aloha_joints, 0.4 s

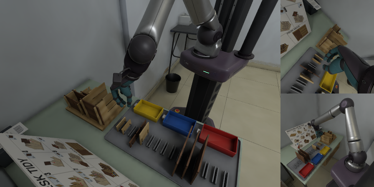R joints 15 39 33 90 -55 61 108, 592 14 177, -6 18 -98, 40 -90 -19, 14, tips 15 33 125, 24 62 126, 6 62 125, -10 40 66, -21 39 59. Torso joints 681. Base. Camera 767 361 558, -44 -61 -66, -79 61 -5
[0.260, 0.688, 0.585, 1.569, -0.954, 1.068, 1.877, 0.14, 0.015, 0.033, 0.125, 0.024, 0.062, 0.126, 0.006, 0.062, 0.125, -0.010, 0.040, 0.066, -0.021, 0.039, 0.059, 0.681, 0.000, 0.000, 0.000]

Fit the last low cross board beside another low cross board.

[0.144, 0.835, 0.543, 1.554, -0.940, 1.026, 2.045, 0.15, 0.015, 0.032, 0.125, 0.024, 0.062, 0.126, 0.006, 0.061, 0.126, -0.010, 0.040, 0.066, -0.021, 0.039, 0.059, 0.682, 0.000, 0.000, 0.000]
